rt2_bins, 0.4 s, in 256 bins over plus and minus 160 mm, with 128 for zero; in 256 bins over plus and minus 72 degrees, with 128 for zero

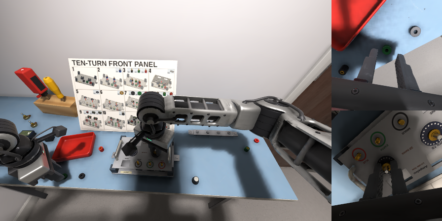R 330 35 58, 0 1 -100, 45 89 0, 14. L 260 349 43, 0 0 -100, -74 -68 0, 31. Base. Head 0 46. Camera 121 0 473, 70 0 -72, 0 -100 0

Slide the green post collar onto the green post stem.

0 129 128 128 128 128 59 187 128 128 128 128 128 128 183 128 128 128 128 128
